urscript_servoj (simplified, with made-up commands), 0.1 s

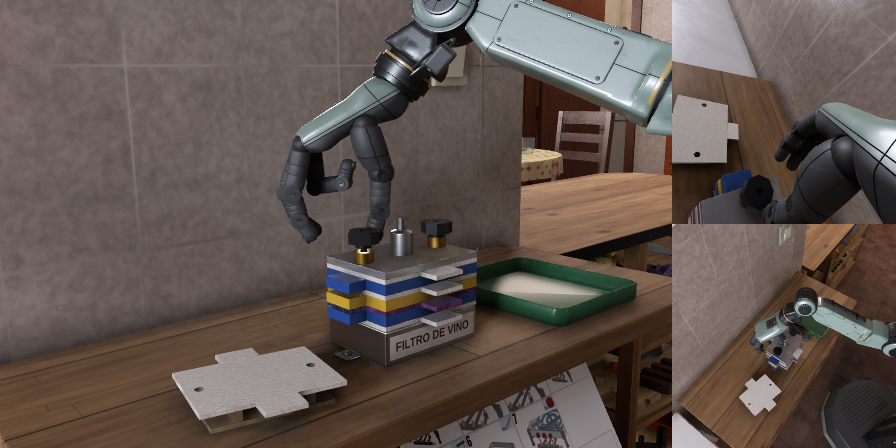R joints -44 20 94 14 -79 -22, 471 466 141, 0 0 -100, 39 92 0, 50, tips 16 17 149, 31 87 150, 8 86 149, -14 48 79. Torso joints 746. Camera -242 656 286, 95 -25 -19, -26 -97 -3
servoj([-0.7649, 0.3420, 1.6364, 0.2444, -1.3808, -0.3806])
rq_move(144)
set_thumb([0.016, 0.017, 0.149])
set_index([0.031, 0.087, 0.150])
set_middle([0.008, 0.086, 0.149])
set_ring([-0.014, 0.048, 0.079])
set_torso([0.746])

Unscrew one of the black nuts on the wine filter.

servoj([-0.7953, 0.3647, 1.6026, 0.2261, -1.3609, -0.3539])
rq_move(164)
set_thumb([0.016, 0.027, 0.148])
set_index([0.031, 0.087, 0.149])
set_ring([-0.014, 0.048, 0.080])
